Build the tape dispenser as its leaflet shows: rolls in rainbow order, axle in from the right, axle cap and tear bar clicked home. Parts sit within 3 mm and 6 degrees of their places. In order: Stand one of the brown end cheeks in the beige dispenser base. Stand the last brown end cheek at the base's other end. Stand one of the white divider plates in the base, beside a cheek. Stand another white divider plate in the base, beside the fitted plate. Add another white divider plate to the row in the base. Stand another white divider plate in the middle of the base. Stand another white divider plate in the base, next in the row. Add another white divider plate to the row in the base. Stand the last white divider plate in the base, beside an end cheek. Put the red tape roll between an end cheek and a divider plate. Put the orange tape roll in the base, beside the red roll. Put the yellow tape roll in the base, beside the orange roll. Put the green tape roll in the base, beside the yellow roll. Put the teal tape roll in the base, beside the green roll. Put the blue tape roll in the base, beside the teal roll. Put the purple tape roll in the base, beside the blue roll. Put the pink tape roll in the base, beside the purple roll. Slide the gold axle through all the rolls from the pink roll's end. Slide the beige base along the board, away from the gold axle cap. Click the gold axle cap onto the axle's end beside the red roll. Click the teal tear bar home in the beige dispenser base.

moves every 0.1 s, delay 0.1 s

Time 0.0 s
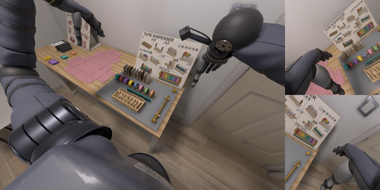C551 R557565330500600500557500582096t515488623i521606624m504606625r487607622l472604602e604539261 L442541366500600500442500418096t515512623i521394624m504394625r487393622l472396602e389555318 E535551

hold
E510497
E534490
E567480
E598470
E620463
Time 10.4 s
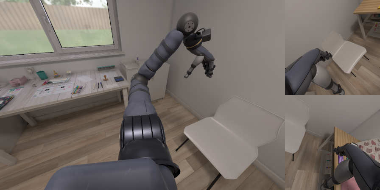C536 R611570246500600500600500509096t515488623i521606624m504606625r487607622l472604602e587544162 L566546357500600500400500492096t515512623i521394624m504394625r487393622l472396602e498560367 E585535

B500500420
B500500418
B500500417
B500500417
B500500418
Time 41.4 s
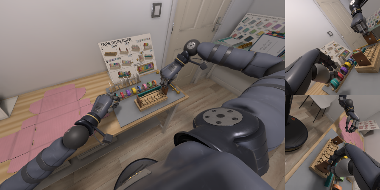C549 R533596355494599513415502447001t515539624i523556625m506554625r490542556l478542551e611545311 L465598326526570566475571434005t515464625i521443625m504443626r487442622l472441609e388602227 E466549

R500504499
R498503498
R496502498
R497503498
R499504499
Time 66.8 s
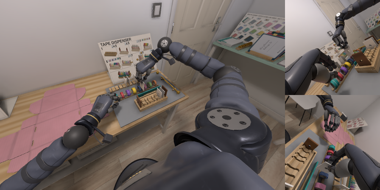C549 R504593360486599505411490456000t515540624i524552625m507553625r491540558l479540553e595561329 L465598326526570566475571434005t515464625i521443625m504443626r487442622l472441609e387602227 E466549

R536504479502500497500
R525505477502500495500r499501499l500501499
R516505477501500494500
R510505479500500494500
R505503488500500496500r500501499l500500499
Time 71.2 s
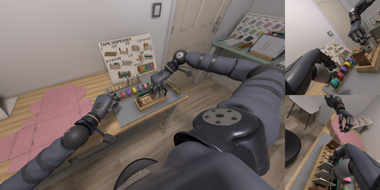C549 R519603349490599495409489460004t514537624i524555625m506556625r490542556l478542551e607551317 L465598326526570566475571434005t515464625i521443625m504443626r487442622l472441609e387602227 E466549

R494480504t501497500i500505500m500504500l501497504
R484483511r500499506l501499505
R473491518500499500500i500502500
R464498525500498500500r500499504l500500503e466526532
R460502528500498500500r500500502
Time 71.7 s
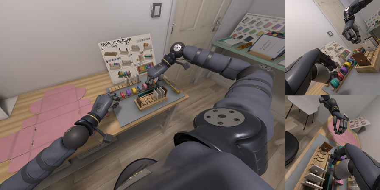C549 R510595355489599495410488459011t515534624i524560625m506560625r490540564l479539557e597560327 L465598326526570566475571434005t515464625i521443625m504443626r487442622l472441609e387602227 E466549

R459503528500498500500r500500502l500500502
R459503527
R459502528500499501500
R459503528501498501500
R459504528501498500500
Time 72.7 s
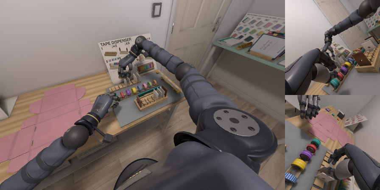C549 R468600384490599493413488453011t515534624i524560625m506561625r490540566l478539559e546568347 L465598326526570566475571434005t515464625i521443625m504443626r487442622l472441609e388602227 E466549

R496519503
R500515501
hold
R500501500
hold
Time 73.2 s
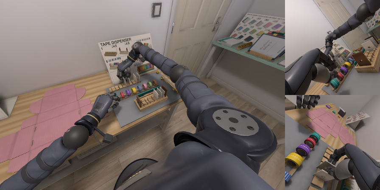C549 R466607385490599494413488453011t515534624i524560625m506561625r490540566l478539559e544571347 L465598326526570566475571434005t515464625i521443625m504443626r487442622l472441609e387602227 E466549

hold
hold
hold
R501499500500500501500
R502499500t500503500i500496500m500496500
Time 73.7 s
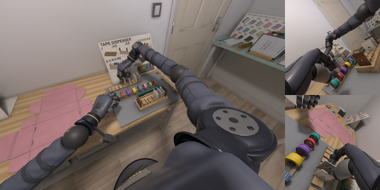C549 R466607386490599494413488453011t515534624i524560625m506561625r490540566l478539559e545571347 L465598326526570566475571434005t515464625i521443625m504443626r487442622l472441609e387602227 E466549

Ri500495500
Rt500503500i500495500m500495500
Rt500503500i500495500m500495500
Rt500503500i500495500m500495500
Rt500503500m500495500
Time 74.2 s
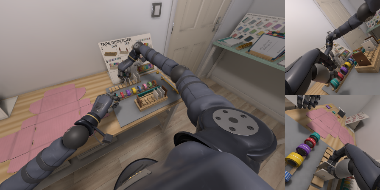C549 R467607386489599494413487453002t515537624i524554626m506554625r490540566l478539559e545571347 L465598326526570566475571434005t515464625i521443625m504443626r487442622l472441609e387602227 E466549

Rt500503499i499498499m500499499
Rt501510497i498496498m499497498r500500498l501500498
Rt502516494i498493497m499495496r500500497
Rt502516494i498492497m499493497l501500497
R500498500t502516494i498491496m500492496r500500497
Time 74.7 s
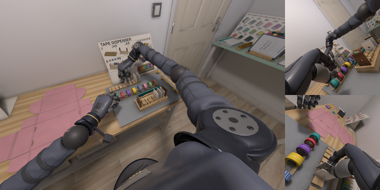C549 R467607386489599494413487453000t515539624i523553626m506553625r490540564l479539558e545571347 L465598326526570566475571434005t515464625i521443625m504443626r487442622l472441609e387602227 E466549

R500488500r500500497l500500498
R502477497500501500500t501515494r500500497l500500498
R509473485501502499500r500500497l500501498
R517474473502502499500
R526480467502502500500r500501497l500501498e548495493
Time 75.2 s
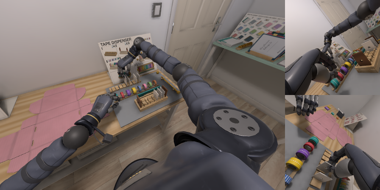C549 R469599383489599495412488454000t515539624i523552625m507552625r490540560l479540555e549569347 L465598326526570566475571434005t515464625i521443625m504443626r487442622l472441609e388602227 E466549

R534486466502502500500
R541494470502502500500
R544498474503501501500i499492497r499501499l500501498
R546500477503500502500
R546500478502500502500
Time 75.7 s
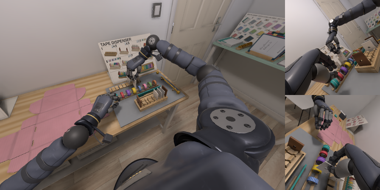C549 R490592365489599502410491456000t515539624i524552625m507552625r490541557l478541552e584565336 L465598326526570566475571434005t515464625i521443625m504443626r487442622l472441609e387602227 E466549

R543501477502500501500r500501499
R537503475502500499500
R528504474502500496500
R519505475502499495500
R512505478501499495500
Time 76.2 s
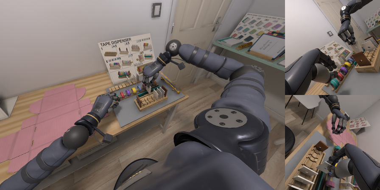C549 R509594353490599507410494456000t515539624i525552625m507553625r490542556l478542551e601557324 L465598326526570566475571434005t515464625i521443625m504443626r487442622l472441609e387602227 E466549

R508505481500500495500
R504503489
R502500497500500499500
hold
R500500500t502516494m498492496r500501499
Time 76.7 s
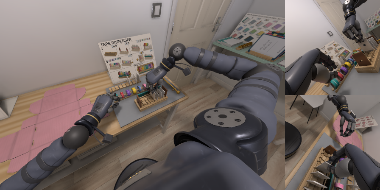C549 R513595345496600508410500456000t515539624i525552625m507553625r490542556l478542551e605553319 L465598326526570566475571434005t515464625i521443625m504443626r487442622l472441609e387602227 E466549

R499500500
R499501500499500499500
R498502501498501499500
R499503501
R500504500
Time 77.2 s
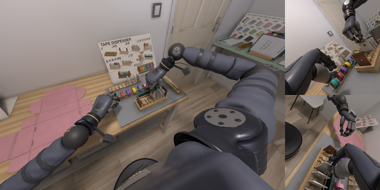C549 R513596345497600506410500457000t515539624i525552625m506553625r490543556l478542551e604554320 L465598326526570566475571434005t515464625i521443625m504443626r487442622l472441609e387602227 E466549

R500504499
R500504499
R501504500
R501504500501500501500
R500502498502500501500
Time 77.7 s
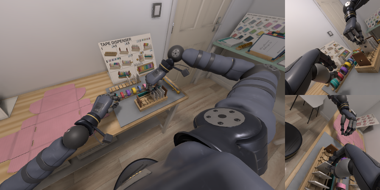C549 R513598345497600507410500457000t515539624i525552625m506553625r490543556l478542551e605553319 L465598326526570566475571434005t515464625i521443625m504443626r487442622l472441609e388602227 E466549

R500501496503499501500
R500502497503499501500
R501504498502500502500
R503503499499500503500
R505501500497500504500
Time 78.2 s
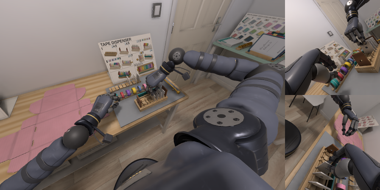C549 R513600344494599510410499456000t515539624i525552625m506553625r490543556l478542551e607551317 L465598326526570566475571434005t515464625i521443625m504443626r487442622l472441609e387602227 E466549

R505501502495500504500
R503502504494500503500
R501502506493501502500
R499503505493501499500
R498504504495500497500
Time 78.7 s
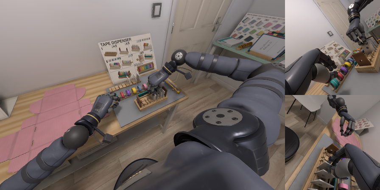C549 R515601345489599500410490457000t515539624i525552625m506553625r490543556l478542551e606552318 L465598326526570566475571434005t515464625i521443625m504443626r487442622l472441609e387602227 E466549

R499504502
R500504501
R500503500500500500500
hold
hold
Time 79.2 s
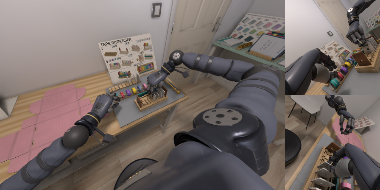C549 R514603346491599496410490457000t515539624i525552625m506553625r490543556l478542551e605554319 L465598326526570566475571434005t515464625i521443625m504443626r487442622l472441609e387602227 E466549

Rt502512496i498494498m500494498
Rt501504499i499498499m500498499
Rt500499500i500501500m500501500
Rt500498500i500502500m500502500
Rt500498500i500503500m500503500
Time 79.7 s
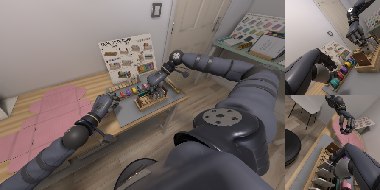C549 R514603346491600496410490457001t515537624i524553625m506554625r490543556l478542551e605554319 L465598326526570566475571434005t515464625i521443625m504443626r487442622l472441609e387602227 E466549

Ri500502500
hold
Ri500503500m500501500r500499502l500499501
R500498500m500501500
R500488500i500502500r500498503l500499501
R498479502t500497500i500503500m500503500r500497503l501499505
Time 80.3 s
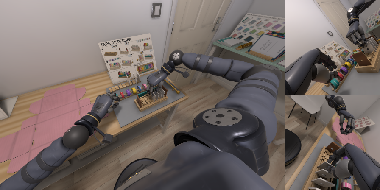C549 R514602346491600496410490457006t515536624i524557625m506557625r490542557l478541552e605554319 L465598326526570566475571434005t515464625i521443625m504443626r487442622l472441609e387602227 E466549

R488481511m500503500r500499506l501499505
R477489522499499500500m500503500l501499503
R469497532i499501500r500500503l500500502e465523531
R464502537500499500500r500500502l500500502
R462503537500498500500r500500502
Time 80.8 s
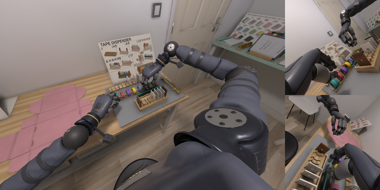C549 R506595355490599495410489457011t515534624i524560625m506560625r490540563l479539556e595561329 L465598326526570566475571434005t515464625i521443625m504443626r487442622l472441609e387602227 E466549

R462504536r500500502l500500502
R462504537500499501500
R463504538r500500501
R464504537501499500500e447499517
R465505535501499500500e447493514
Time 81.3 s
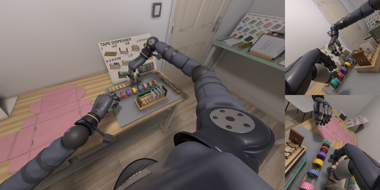C549 R485597376490599494412488455012t515534624i523560625m506560625r490540566l478539559e567569343 L465598326526570566475571434005t515464625i521443625m504443626r487442622l472441609e387602227 E466549

R474511526
R484518516501500500500
R493521509
R498519504
R500512501
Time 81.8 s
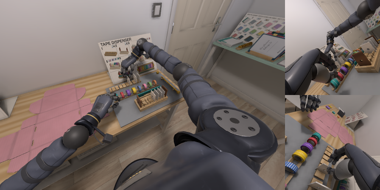C549 R473605389490599493412488454012t515534624i523560625m506560625r490540566l478540559e547569347 L465598326526570566475571434005t515464625i521443625m504443626r487442622l472441609e387602227 E466549

hold
hold
hold
R501499499500499501500
Rt500503500i500496500m500496500
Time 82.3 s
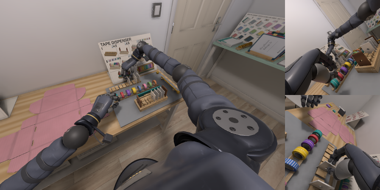C549 R472607389490599494412488453012t515534624i523560625m506560625r490540566l478540559e547570347 L465598326526570566475571434005t515464625i521443625m504443626r487442622l472441609e387602227 E466549

R500499500t500504500i500495500m500495500
R500499500i500495500m500495500
Rt500504500i500495500m500495500
Ri500495500m500495500
Rt500503500
